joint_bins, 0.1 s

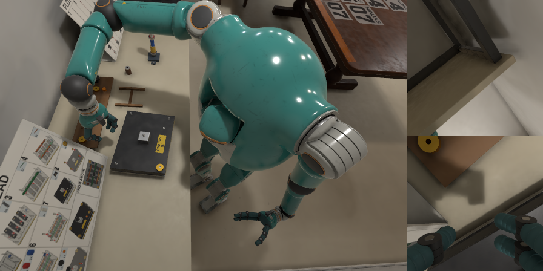R joints 67 65 -60 110 -100 86 35, 435 -237 860, -1 0 -100, -92 -39 1, 35, tips 0 -27 145, 12 26 147, -12 26 146. L joints -11 4 36 25 -42 104 -107, 102 323 610, 97 -19 14, 7 81 58, 126, tips 0 75 145, 12 -74 147, -12 -74 147. Torso joints 470. Base. Camera 398 233 1544, -35 -36 -86, -84 53 12

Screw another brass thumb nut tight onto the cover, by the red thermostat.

129 129 128 117 130 127 101 71 128 128 128 128 128 128 128 128 128 128 128 128 128 128 128 128 255 128 128 128 128 128 128 128 128 128 128 128 128 128
